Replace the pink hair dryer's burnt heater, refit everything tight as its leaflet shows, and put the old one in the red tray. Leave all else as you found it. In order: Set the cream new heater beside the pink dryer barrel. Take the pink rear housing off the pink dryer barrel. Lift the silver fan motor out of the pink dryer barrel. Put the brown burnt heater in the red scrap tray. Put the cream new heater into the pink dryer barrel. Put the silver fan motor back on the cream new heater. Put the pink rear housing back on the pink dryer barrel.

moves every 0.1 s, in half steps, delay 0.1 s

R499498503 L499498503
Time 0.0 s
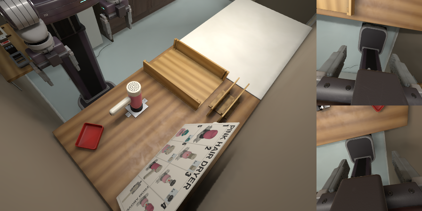C560 R417615348501600500428500431094e395496370 L461609403500600499428499430094e447491434

B505498501
B516492503
B530485506
B541480509
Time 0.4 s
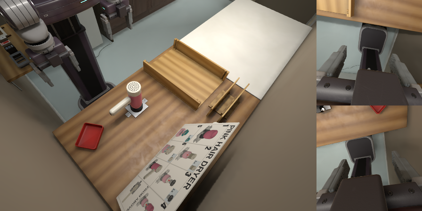C560 R418614346501600499428500430094e396496367 L462608401500600499429499430094e448491432

B547478510
B546478509
B539481508
B526488505
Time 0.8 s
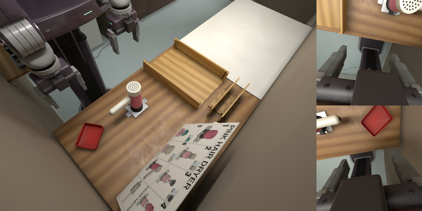C560 R429616324500600500430500428094e405496348 L472609380500600500431500428094e455491414

hold
hold
hold
hold
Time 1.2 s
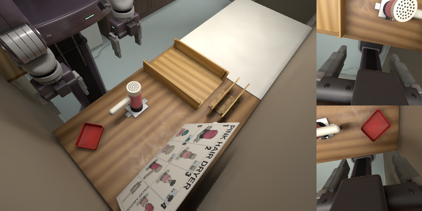C560 R430615322501600500431500428094e407495342 L473608378500600499431499427094e457491409

hold
hold
hold
hold
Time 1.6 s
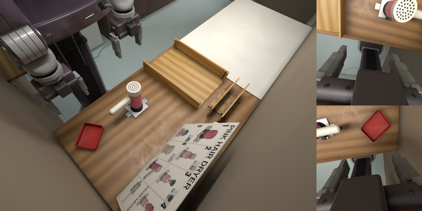C560 R431615320500600500431500428094e408496342 L473609377500600500431499427094e457491408

R496496506
hold
hold
R500504500 L500504500
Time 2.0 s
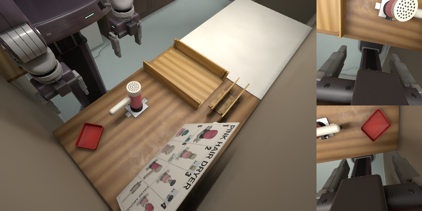C560 R430615321501600500431500428094e408496342 L473609378500600499431499427094e457491408

R500514500e500514500 L500514500e500514500
R499526503e498530501 L499528503e499530503
R497540504e498542501 L497540504e500542500
R499550503e504548496 L497548504e504548494
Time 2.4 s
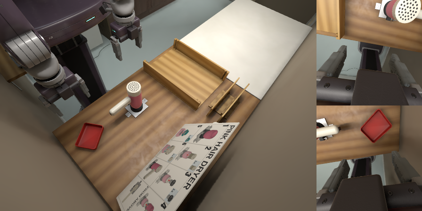C560 R431620321501600500431500428094e408499342 L473613378500600499431499427094e457494408

R498550501e506548495 L498550501e504548494
R500544500e502544499 L500544500e501544497
R499542503e500542500 L498542501e500542500
R499540503e500542500 L497542504e500542500
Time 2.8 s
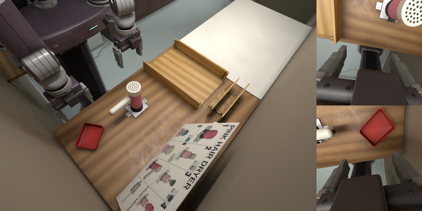C560 R431630321500600500431500428094e409509341 L473624377500600500431499427094e458504407

R497538504e500542500 L499540503e500542500
R498536501e498540501 L499536503e499540503
R498538501e498542501 L501538502e499540503
R501542502e500544500 L498542501e500544500
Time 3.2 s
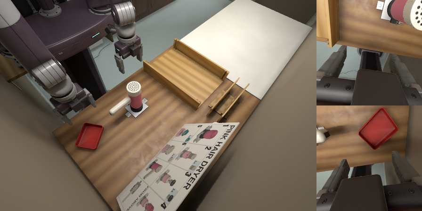C560 R431639321501600500431500428094e409518341 L473632378500600499431499427094e458513407

R499542503e500544500 L498542501e500544500
R498534501e497538504 L498534501e498540505
R498520501e494528505 L499520503e496528509
R499508503 L499508503
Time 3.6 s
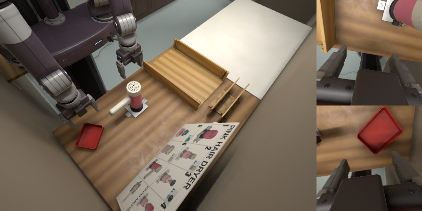C560 R431647321501600500431500428094e408527341 L473641377500600499431499427094e457522407

hold
hold
hold
hold
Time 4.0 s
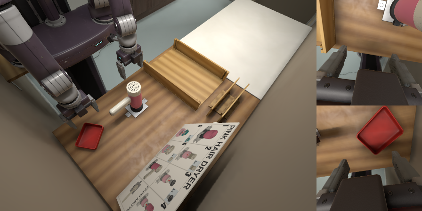C560 R431648321501600500431500428094e408528342 L473641377500600499431499427094e457524408

L521496498495500494462
L547494492490500489500
L575494485487500487500
L595494480487500487500
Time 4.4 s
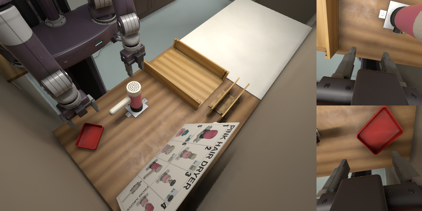C560 R430648321501600500431500428094e408528342 L480641376504600495431499427056e458523409

L605496468487500487500
L607496458486500485500
L605500450488500484500
L601502443488500484500
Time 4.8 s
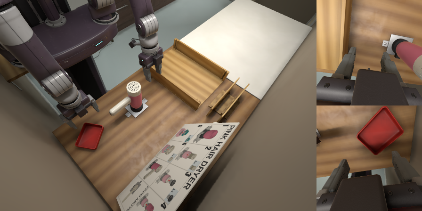C560 R431648321501600500431500428094e408528342 L502640369514598485431499428056e467527408

L597502439488502484500
L594504433486500485500
L592506430486500485500
L591506428486500485500
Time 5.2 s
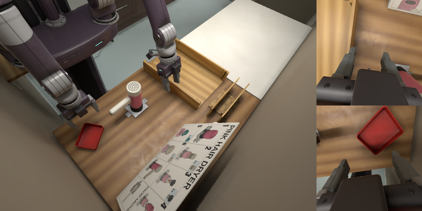C560 R431648321501600500431500428094e408528342 L522641355523595477431499428056e476534403

L590506429485500483500
L589506427485500483500
L587506428486500485500
L587506428486500485500
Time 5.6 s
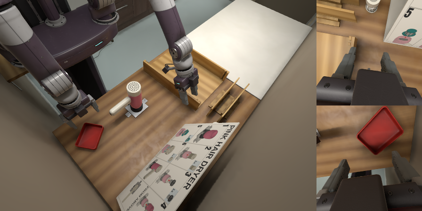C560 R431648321501600500431500428094e408528342 L541643340532589469431500428056e484545397

L584506431486500485500
L578504437485500483500
L562502449485500483500
L543500465486500485500
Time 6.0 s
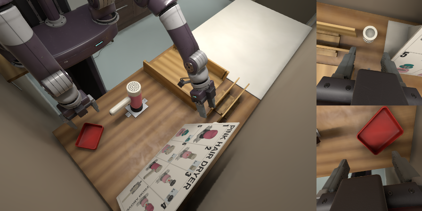C560 R431648321501600500431500428094e408528342 L558645326541583461431500428056e491560391

L524496481
L506496495496500496500
hold
hold
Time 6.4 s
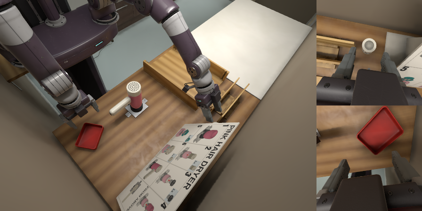C560 R431648321501600500431500428094e408528342 L563645322545578457431500428056e493566390

hold
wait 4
L499512498496500497496
L503530492492496493500
L507544487491494491500
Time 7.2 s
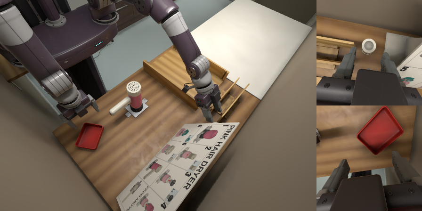C560 R431648321501600500431500428094e408528342 L563645322546577456431500428052e493566390

L512546483492496493500
L517546480496498496500
L522542480
L521532483
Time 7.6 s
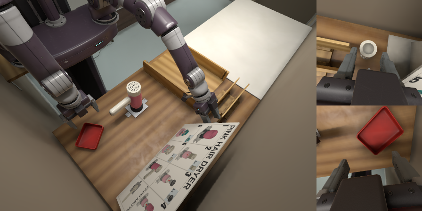C560 R431648321501600500431500428094e408528342 L566655318551573454433500426052e494578388

L514520488499500498500
L506508495
hold
L498498501
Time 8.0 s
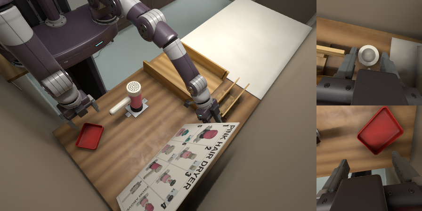C560 R431648321501600500431500428094e408528342 L569661315551573454433500426052e495588386

hold
L498498501500500500484
hold
hold
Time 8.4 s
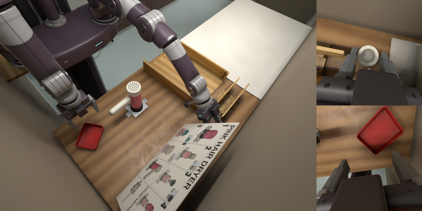C560 R431648321501600500431500428094e408528342 L569661315551573454433500426042e495588386

hold
L497494504
L494476505500502500500
L487458511500504500500
L467452523500506500500
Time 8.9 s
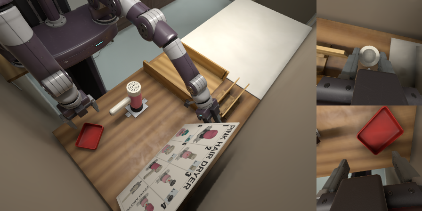C560 R431648321500600500431500428094e408528342 L569659316551573454433500426042e495586387

L444460539500508500500
L423472552
L411488560501504502500
L406496562501504502500
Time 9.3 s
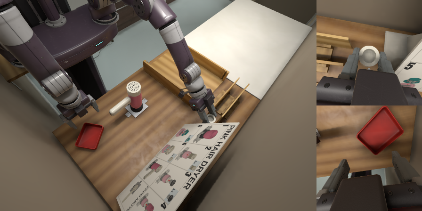C560 R431648321500600500431500428094e408528342 L559651323549572451429500429042e492566390

L406500562501504502500
L406500562501506502500
L407500564501506502500
L409500563501506502500
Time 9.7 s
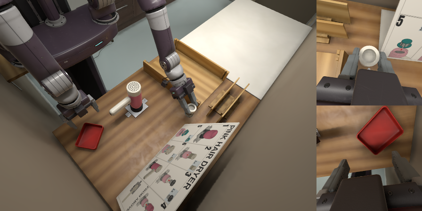C560 R431648321500600500431500428094e408528342 L539651336548572449427500431042e485553394

L408500561501506502500
L408506561500506500500
L415514558500506500500
L431530545501506502500
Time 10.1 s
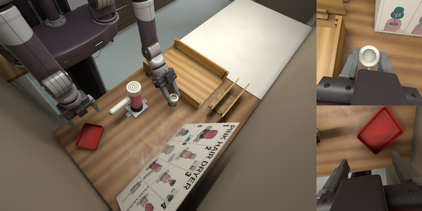C560 R431648321500600500431500428094e408528342 L520651349546572448425500434042e478546398

L453542530501504502500
L477544516
L492534506500502500500
L497518504
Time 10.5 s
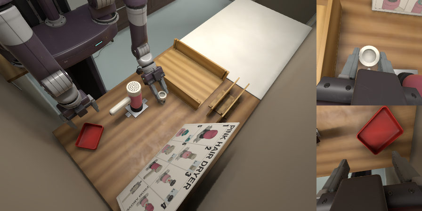C560 R431648321501600500431500428094e408528342 L510659355544572447423500436042e477550396

hold
hold
hold
L497502504501500502540
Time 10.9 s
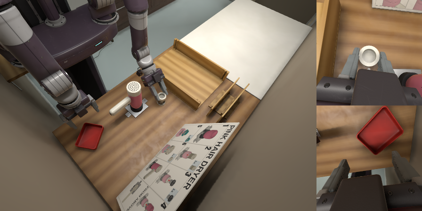C560 R431648321501600500431500428094e408528342 L510661355544572446423500437042e477552396

L497502504501500502540
L498500501500500500528
hold
R499496503 L498496501502500499500
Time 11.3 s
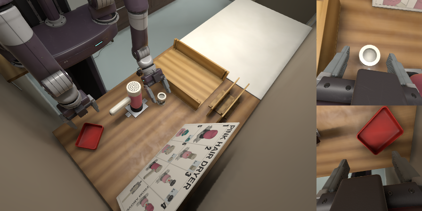C560 R431648321500600500431500428094e408528342 L510662356544572447423500437083e478552396

R499484516 L499488503509506500500
R501468533 L497478504516512501500
R503450550 L498468505520514499500
R504438563 L497460504520516499500
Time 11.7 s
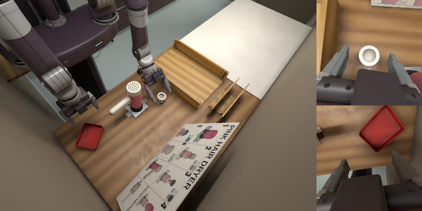C560 R431645324501600500431500428094e406526345 L510660356541576449420504440085e477549397

R504432567 L496452502521516501500
R503434565501500502500 L496446502521516501500
R503446555 L495440503519518502500
R503462541 L492438502519518502500
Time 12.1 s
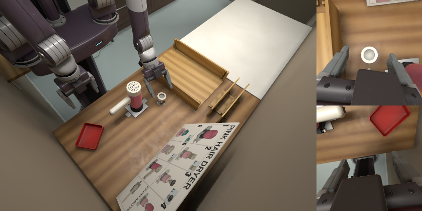C560 R432631337500600499431499428094e398517359 L509650356536582456414512451085e473539401

R501480524 L491438500519518502500
R500492509e494498505 L490438498519520502500e478456520
L487442497519520502500
R498498501 L485446496520520504500
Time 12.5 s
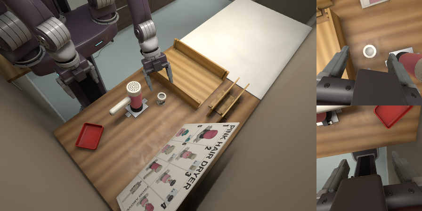C560 R432626343500600499431500428094e394515363 L507637356529588463408516466085e467528407

L480450496518522505500
L475454495518524505500
L471462492517526503500
L469470491517528503500
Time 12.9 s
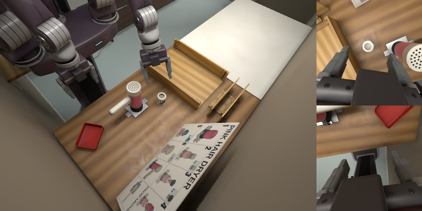C560 R432626343500600500431500428094e394515363 L503627355521593471403517483085e463522410

L463480489516528505500
L460490486516530505500
L454496485516532505500
L447500484516534505500
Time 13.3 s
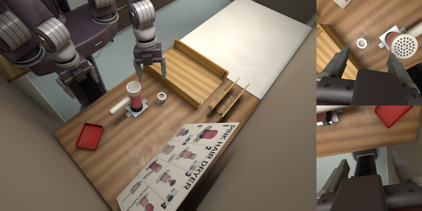C560 R432626343500600500431500428094e394515363 L496622353513597479401515506085e460521409

L445500485515534504500
L447502484515534504500
L453502486514532506500
L459504489514530506500
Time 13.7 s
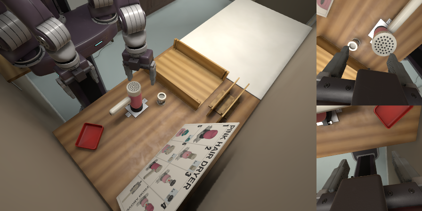C560 R432626343500600500431500428094e394515363 L485623349507599488406510532085e458523404

L470506495514528506500
L479508499514526506500
L489506501509516504500
L496502500
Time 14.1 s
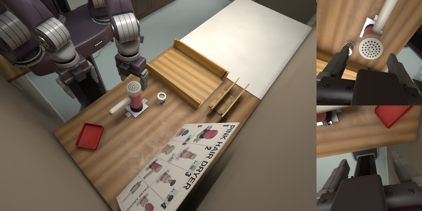C560 R432626343500600500431500428094e394515363 L478624347501600498414501552085e457525399

hold
hold
L499498503
hold
hold
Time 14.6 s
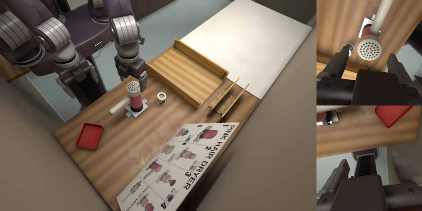C560 R432626343500600500431500428094e394515363 L478625347500600500416500554085e457526398

R499498503
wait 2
L497516504
L496536502
L496556502
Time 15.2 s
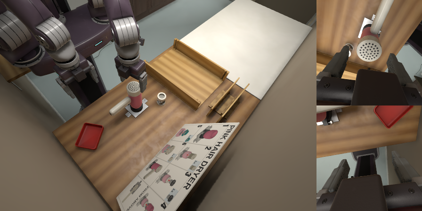C560 R432626343500600500431500428094e394515363 L478627347500600500416500554085e457526398

L496568502
L497572504
L499564503
L499550503
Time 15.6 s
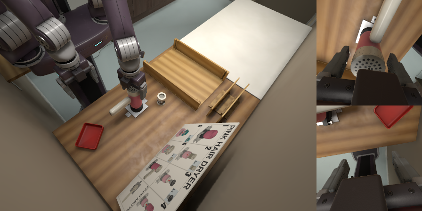C560 R432626343500600500431500428094e394515363 L477642347500600500416500554085e460533392

L499532503
L499516503
hold
hold
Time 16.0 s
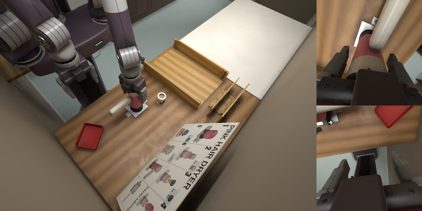C560 R432626343500600500431500428094e394515363 L477648347500600500416500554085e461537388

hold
L499498503500500500460
L499498503500500500460
L498498501500500500460
L496498502500500500490
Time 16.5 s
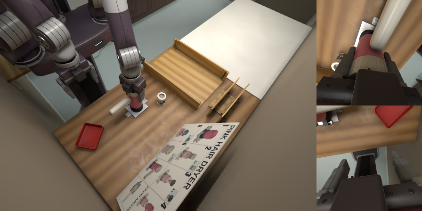C560 R432626343500600500431500428094e394515363 L478648347500600500416500554058e461537388

L499496503500500500490
L499488503500500500490
L499480503
L496478502
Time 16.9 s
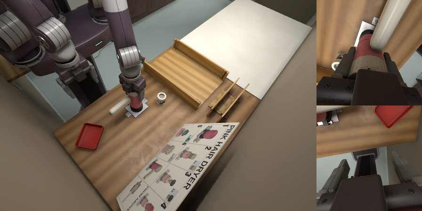C560 R432626343500600500431500428094e394515363 L478647347500600500416500554058e461537389

L498480501
hold
L501496502
hold
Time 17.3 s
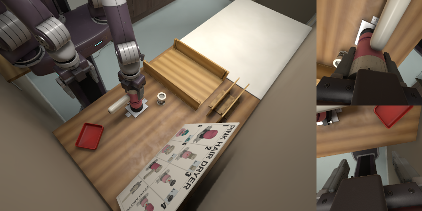C560 R432626343500600500431500428094e394515363 L477644347500600500416500554058e460535390

hold
R499498503500500500478 L498474501
L498450501
L499432503
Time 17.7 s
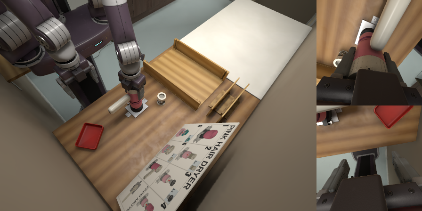C560 R432626343500600500431500428086e394515363 L477642347500600500416500554058e460534391

L501428506
L510440524
L519460547
L530476574
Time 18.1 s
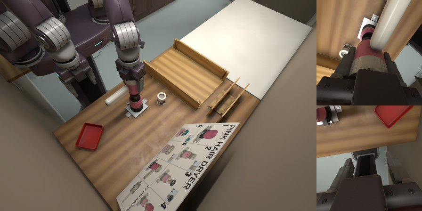C560 R432626343500600500431500428072e394515363 L478628349500600500416500554058e458527398

L537488593
L543494604
R501498502 L544496606
R521502503 L544498606
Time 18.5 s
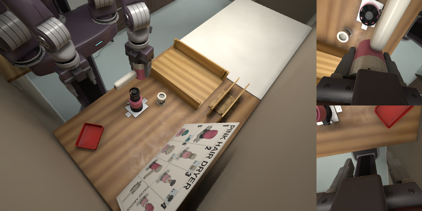C560 R432626343500600500431500428072e394515363 L486625367500600499416500554058e459521410

R549506505 L543498604
R578512508 L543498604
R598516509 L543500604
R608518511 L542500602
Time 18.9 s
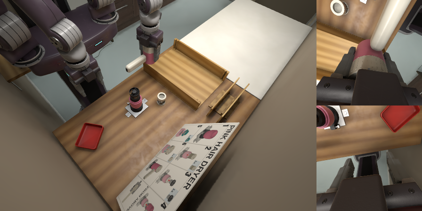C560 R442627344499600500431500428072e401517362 L495625388500600499416500554058e461517421

R610518510 L538498595
R607516509 L529498577
R598516509 L520500557
R580512507 L509498531
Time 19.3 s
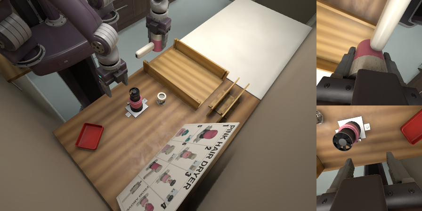C560 R465631346499600500431499428072e418526360 L503625408500600499416500554058e463516430

R555508504
R528504502 L498496501
hold
hold
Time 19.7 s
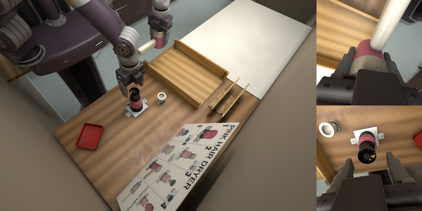C560 R478633347499600500431499428072e426532360 L505625412500600500416500554058e463516431

hold
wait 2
R497498499 L497498499
hold
R495498498 L497498499
